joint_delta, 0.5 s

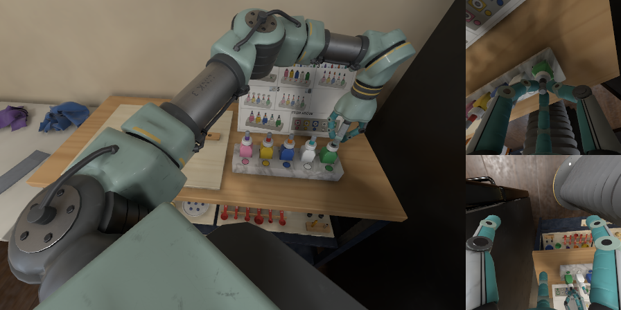R joints 156 48 -137 130 -80 88 123, 335 -255 1122, 0 0 -100, 0 100 0, 142, tips 0 -82 147, 71 41 147, -71 41 147. L joints 104 13 -110 65 -100 98 -37, 605 83 1001, 0 0 -100, 57 -82 0, 12, tips 0 14 146, 13 -9 146, -11 -5 146. Torso joints 367. Base. Head 41 49. Camera 85 50 1399, 50 43 -75, 65 -76 0

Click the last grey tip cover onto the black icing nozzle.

R501500500501500500500500 L586496521566524563538541t500521501i517491500m481488500 B500500500 E499500
